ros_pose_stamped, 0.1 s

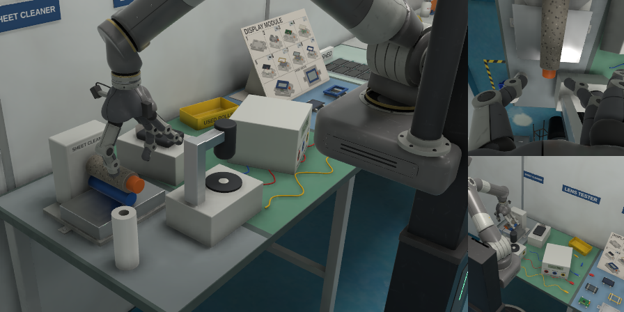R 503 334 183, 1 0 -100, 3 -100 0, 72, tips 0 -49 176, 30 122 159, 0 47 178, -30 123 158. Base. Camera -319 1040 769, 53 -70 -47, -78 -62 3
pose: {position: {x: 0.5031, y: 0.3342, z: 0.1831}, orientation: {x: 1.000, y: 0.016, z: 0.004, w: 0.000}}
gripper: {position: 0.0725}
thumb: {thumb_x: 0.0000, thumb_y: -0.0491, thumb_z: 0.1758}
index: {index_x: 0.0303, index_y: 0.1222, index_z: 0.1593}
middle: {middle_x: 0.0000, middle_y: 0.0466, middle_z: 0.1782}
ring: {ring_x: -0.0303, ring_y: 0.1233, ring_z: 0.1583}
base: {forward: 0.0000, left: 0.0000, turn_left: 0.000}

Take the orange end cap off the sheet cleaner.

pose: {position: {x: 0.5024, y: 0.3317, z: 0.1729}, orientation: {x: 1.000, y: 0.016, z: 0.000, w: 0.002}}
gripper: {position: 0.0702}
thumb: {thumb_x: 0.0000, thumb_y: -0.0480, thumb_z: 0.1758}
index: {index_x: 0.0303, index_y: 0.1252, index_z: 0.1562}
middle: {middle_x: 0.0000, middle_y: 0.0451, middle_z: 0.1782}
ring: {ring_x: -0.0303, ring_y: 0.1252, ring_z: 0.1570}
